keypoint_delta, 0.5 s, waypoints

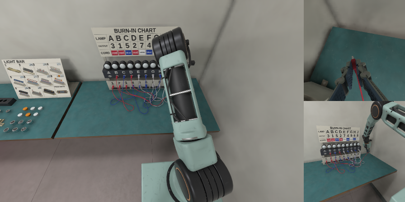R 268 591 693, 42 87 27, 53 0 -85, 11. Camera 708, 0 77 64, 100 0 0

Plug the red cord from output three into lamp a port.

R382424421481505502483505516
